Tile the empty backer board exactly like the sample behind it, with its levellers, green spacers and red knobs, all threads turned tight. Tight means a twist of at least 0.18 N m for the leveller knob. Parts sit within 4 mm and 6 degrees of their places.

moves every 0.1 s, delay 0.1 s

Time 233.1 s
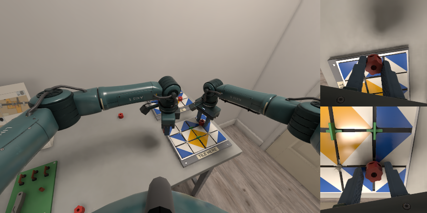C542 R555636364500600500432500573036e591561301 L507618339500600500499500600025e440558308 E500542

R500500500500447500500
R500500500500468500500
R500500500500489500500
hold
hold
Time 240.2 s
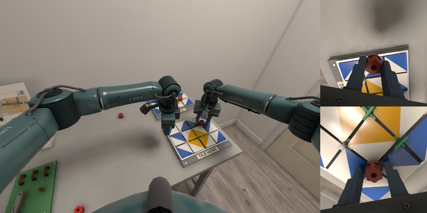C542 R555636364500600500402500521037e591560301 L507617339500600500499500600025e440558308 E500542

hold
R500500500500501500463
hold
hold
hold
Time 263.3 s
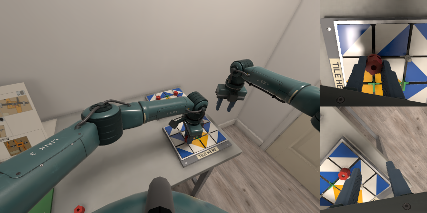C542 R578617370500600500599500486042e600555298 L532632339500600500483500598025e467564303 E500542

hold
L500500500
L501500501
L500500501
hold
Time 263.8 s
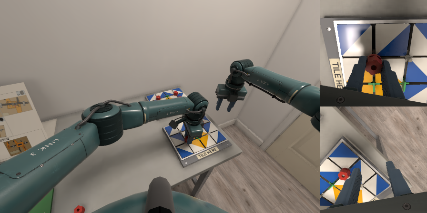C542 R578617370500600500599500486042e600555298 L532633339500600500483500598025e467564303 E500542

hold
L500502500
L500503500
L500503500
hold
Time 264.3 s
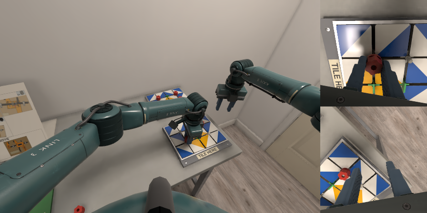C542 R578617370500600500599500486042e600555298 L532633339500600500483500598025e467565303 E500542

hold
L500502499500523500500
L500502499500546500500
L500502500500553500500
L500502500500554500500
L500502500500554500500
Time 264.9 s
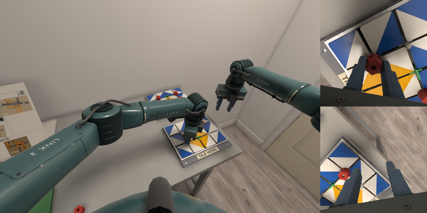C542 R578617370500600500599500486042e600555298 L532633339500600500536500593025e468564303 E500542

L500502500500555500500
L500502500500556500500
L499502500500554500500
L499502500500555499500
L499502500500554499500
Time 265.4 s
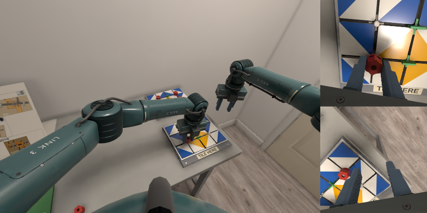C542 R578617370500600500599500486042e600555298 L532633339500600500599500517025e468562304 E500542

L499502500500555500500
L499502500500555500500
L499502500500554500500
L500502501500555500500
L500502501500555500500
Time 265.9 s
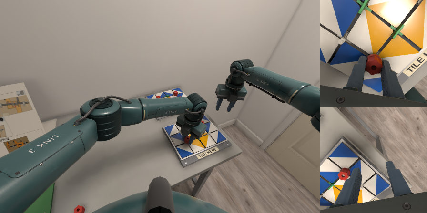C542 R578617370500600500599500486042e600555298 L531633339500600500565500424025e467561304 E500542

L500502501500555500500
L500502501500555500500
L500502501500555500500
L500502501500554500500
L500502501500554500500
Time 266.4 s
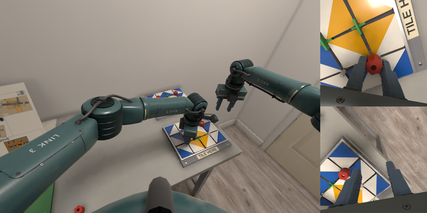C542 R578617370500600501599500486042e600555298 L531634339500600500468500405025e468560304 E500542

L500502501500555500500
L500502501500555500500
L500502501500555499500
L500502500500555499500
L501502500500554500500
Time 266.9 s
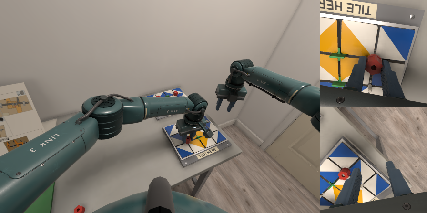C542 R578617370500600501599500486042e600555298 L531634339500600500402500479025e468560304 E500542

L501502500500555500500
L501502500500556500500
L500502500500551500500
L500502500500531500500
hold
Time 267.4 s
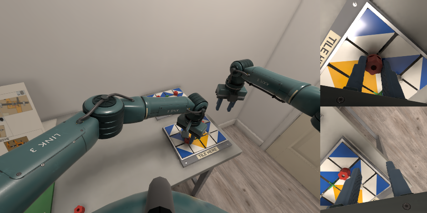C542 R578617370500600500599500486042e600555298 L532634339500600500430500571025e469559304 E500542

L500502500500502500500
hold
L500500500500500500500
hold
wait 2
L500500500500500500510
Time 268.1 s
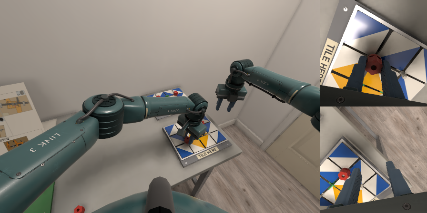C542 R578617370500600500599500486042e600555298 L532634339499600500437500577025e469559304 E500542

hold
hold
hold
L500500500500499500500
L500501500500481500500
L499502500500458500500
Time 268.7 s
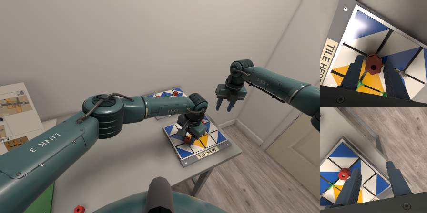C542 R578617370500600500599500486042e600555298 L532634339499600500436500577035e469559304 E500542

L499501500500446500500
L500500500500444500500
L500500499500444500500
L500500500500444500500
L500500500500442501500
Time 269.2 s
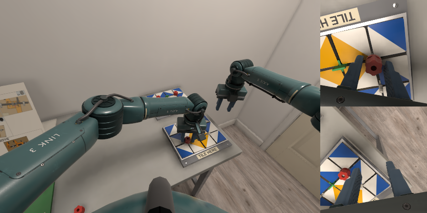C542 R578617370500600500599500486042e600555298 L531634339500600500400500493035e468559304 E500542

L500500500500442501500
L501500500501444500500
L500500500501443500500
L500500500500443500500
L500500500500443500500
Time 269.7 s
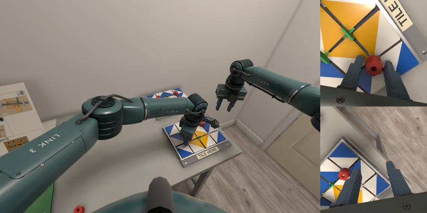C542 R578617370500600500599500486042e600555298 L532634339500600500461500408035e468560304 E500542

L500500500500444500500
L500500500500444500500
L500500500500443500500
L500500500500443501500
L500500500500444501500
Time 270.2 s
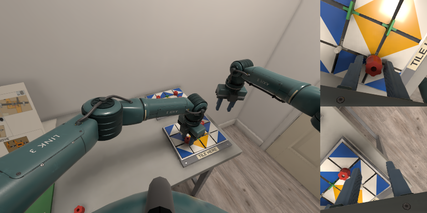C542 R578617370500600500599500486042e600555298 L532634339500600500564500423035e468561304 E500542

L500500500500443500500
L500500500500444500500
L500500500500444500500
L500500499500442500500
L500500500500443501500
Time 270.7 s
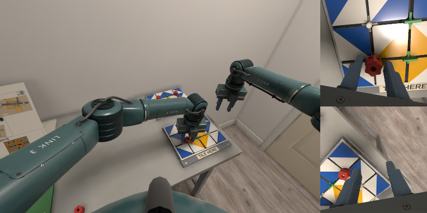C542 R578617370500600500599500486042e600555298 L532634339500600500598500521035e468562304 E500542

L500500500500443501500
L500500500500444500500
L500500500500462500500
L500500500500485500500
hold
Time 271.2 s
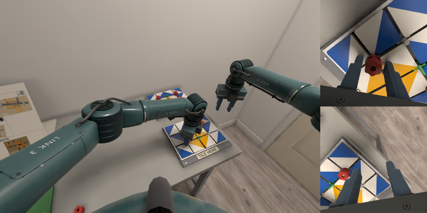C542 R578617370500600500599500486042e600555298 L531634339500600500538500593035e468563304 E500542

hold
L500500500500501500464
hold
hold
hold
L500500500500509500500
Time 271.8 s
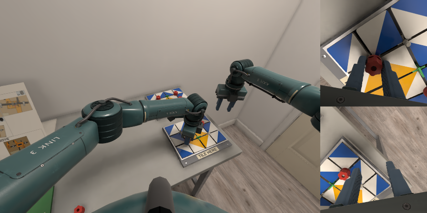C542 R578617370500600500599500486042e600555298 L532634339500600500536500593026e468563304 E500542

L500500500500531500500
L500500500500550500500
L500500500500556500500
L500500500500557500500
L500500500500558500500
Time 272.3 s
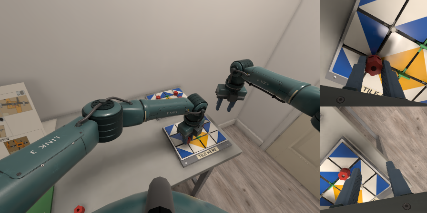C542 R578617370500600500599500486042e600555298 L531634339500600500585500553026e468562304 E500542

L500501500500556499500
L500501500500556499500
L500500500500558500500
L500500500500557500500
L500500500500557500500
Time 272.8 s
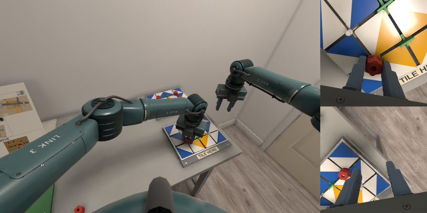C542 R578617370500600500599500486042e600555298 L532634339500600500586500449026e468561304 E500542

L500501500500558499500
L500501500500557499500
L500500500500557500500
L500500500500558500500
L500501500500558500500
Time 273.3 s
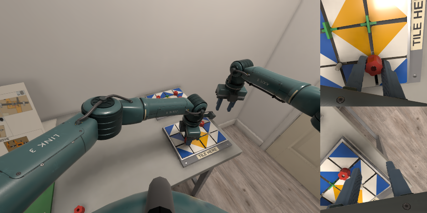C542 R578617370500600500599500486042e600555298 L531635339500600500495500400026e468560304 E500542

L500501500500558500500
L500500500500557500500
L500500500499557500500
L500501500499557500500
L500501500500557500500
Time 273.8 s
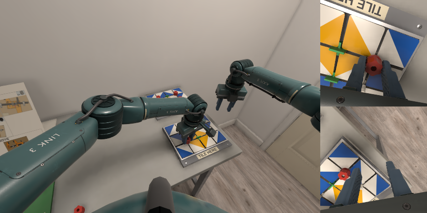C542 R578617370500600500599500486042e600555298 L531635339500600500405500470026e468559304 E500542

L500500500500557500500
L500500500500558500500
L500500500500557500500
L500500500500548500500
L500500500500526500500
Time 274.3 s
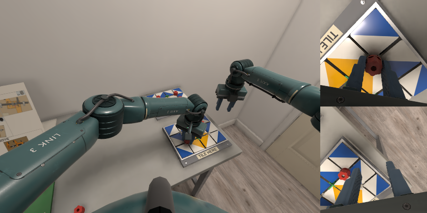C542 R578617370500600500599500486042e600555298 L532635339500600500422500562026e469559304 E500542

L500500500500508500500
hold
hold
L500500500500500500510
hold
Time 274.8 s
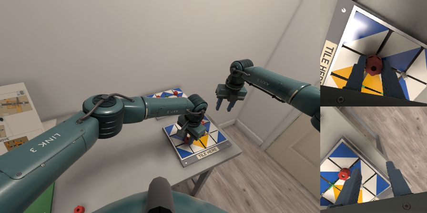C542 R578617370500600500599500486042e600555298 L532635339500600500438500579026e469559304 E500542

hold
hold
L500500500500490500500
L500500500500468500500
L500500500500451500500
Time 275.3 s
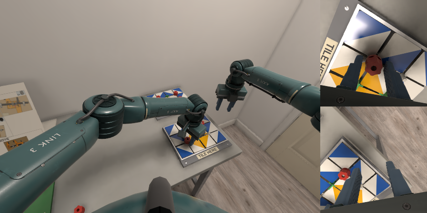C542 R578617370500600500599500486042e600555298 L532635339500600500429500570036e469559304 E500542

L500500500500444500500
L500500500500443500500
L500500500500443500500
L500500500500444500500
L500501500500443500500
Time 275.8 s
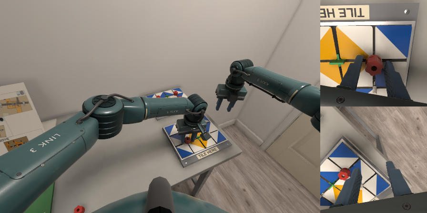C542 R578617370500600500599500486042e600555298 L532635339500600500404500472036e469559304 E500542

L500501500500443500500
L500500500500443501500
L500500500500443501500
L500500500500443500500
L499500500500442500500
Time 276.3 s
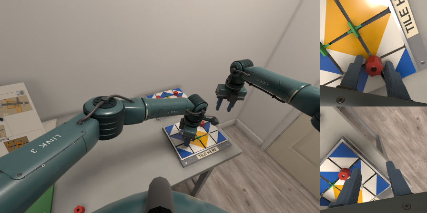C542 R578617370500600500599500486042e600555298 L532635339500600500481500402036e469560304 E500542

L500500500500443500500
L501500500501443500500
L500499500501443501500
L500499500500443500500
L500500500500443500500
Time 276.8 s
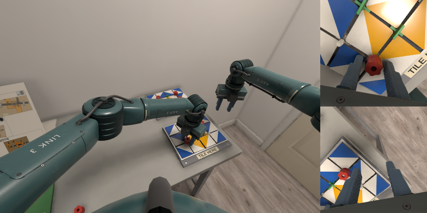C542 R578617370500600500599500486042e600555298 L531635339500600500578500438036e468560304 E500542

L500501500500443500500e500506499
L500500500500443500500
L500500500500443500500
L500500500500444501500
L500500500500444501500
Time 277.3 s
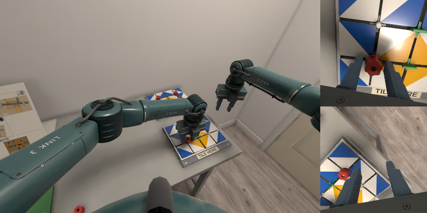C542 R578617370500600500599500486042e600555298 L531635339500600500592500540036e468562304 E500542

L500500500500442500500
L500500500500452500500
L500500500500475500500
L500500500500493500500
hold
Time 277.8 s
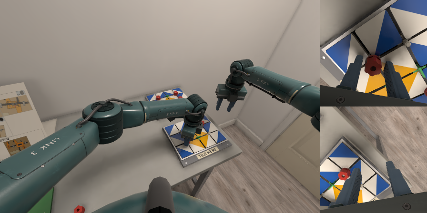C542 R578617370500600500599500486042e600555298 L532635339500600500537500593036e468563303 E500542

hold
L500500500500500500464
hold
hold
hold
L500500500500509500500
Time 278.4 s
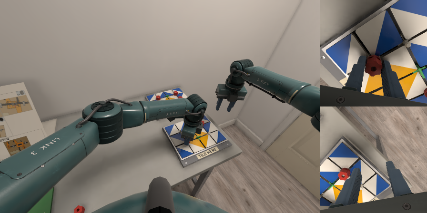C542 R578617370500600500599500486042e600555298 L531635339500600500537500593027e468563303 E500542

L500500500500531500500
L500500500500550500500
L500500500500557500500
L500500500500556500500
L500500500500557500500
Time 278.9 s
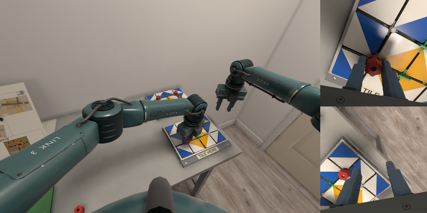C542 R578617370500600500599500486042e600555298 L531635339500600500585500552027e468562304 E500542

L500500500500557500500
L500500500500558500500
L500500500500558500500
L500500500500556500500
L500500500500557500500
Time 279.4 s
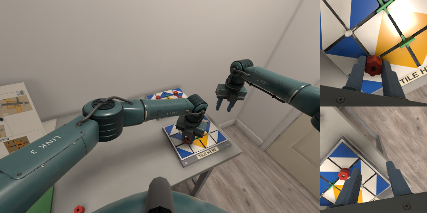C542 R578617370500600500599500486042e600555298 L532635339500600500586500449027e468561304 E500542

L500500500499557500500
L500500500499557500500
L499500500500558499500
L499500500500556499500
L500500500500556500500
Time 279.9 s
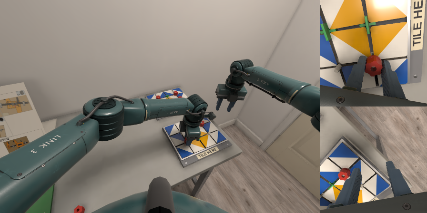C542 R578617370500600500599500486042e600555298 L532635339500600500493500400027e468560304 E500542

L500500500500557500500
L500500500500557500500
L500500501500557500500
L500500501500558500500
L500500500500557500500
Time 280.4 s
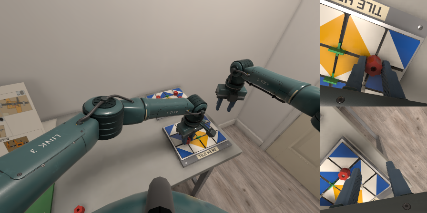C542 R578617370500600500599500486042e600555298 L532635339500600500409500459027e469560304 E500542

L500500500500557500500
L500500500500557499500
L500500500500557499500
L500500500500548500500
L500500500500526500500
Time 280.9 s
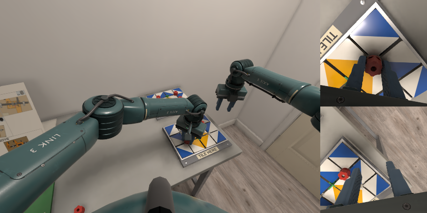C542 R578617370500600500599500486042e600555298 L531635339500600500422500562027e468559304 E500542

hold
hold
L500500500500500500510
L500500500500500500509
hold
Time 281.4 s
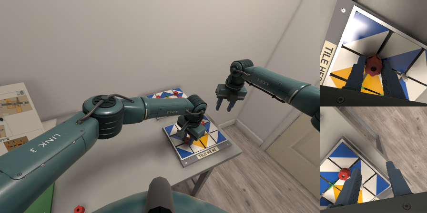C542 R578617370500600500599500486042e600555298 L531635339500600500438500578032e469559304 E500542

hold
L500500500500498500500
L500500500500480500500
L500500500500458500500
L500500500500446500500
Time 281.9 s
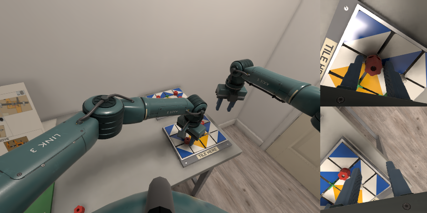C542 R578617370500600500599500486042e600555298 L531635339500600500428500570036e469559304 E500542

L500500500500444501500
L500500500500443501500
L501500500500443500500
L500500500500443500500
L499500500500443500500
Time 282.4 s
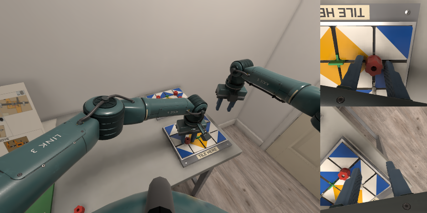C542 R578617370500600500599500486042e600555298 L532635339500600500404500471036e469560304 E500542

L500500500501443500500
L500500500501444500500
L500500500500444500500
L500500500500443500500
L501500500500442500500
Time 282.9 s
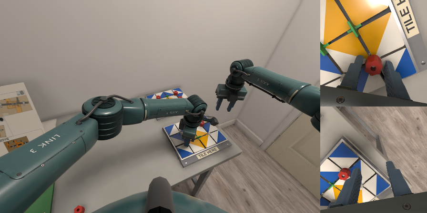C542 R578617370500600500599500486042e600555298 L531635339500600500481500402036e468560304 E500542

L500500500500443500500
L500500500500444500500
L500500500500443500500
L500500500500443500500
L500500500500443501500
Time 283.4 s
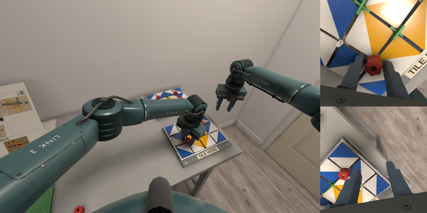C542 R578617370500600500599500486042e600555298 L532635339500600500578500438036e468561304 E500542

L500500500500444501500
L500500500500443500500
L500500500500442500500
L500500500500443500500
L500500500500443500500
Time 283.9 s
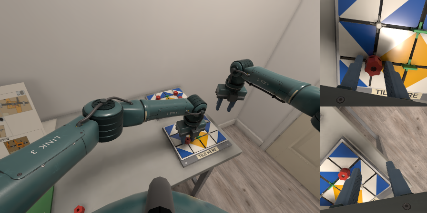C542 R578617370500600500599500486042e600555298 L531635339500600500591500542036e468562304 E500542

L500500500500445500500
L500500500500463500500
L500500500500486500500
hold
hold
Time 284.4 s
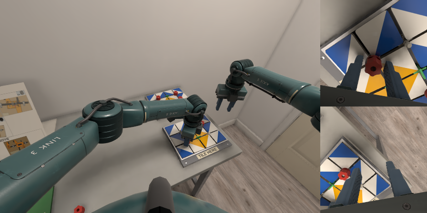C542 R578617370500600500599500486042e600555298 L531635339500600500536500593036e468563304 E500542

L500500500500500500464
hold
hold
hold
L500500500500509500500
L500500500500532500500
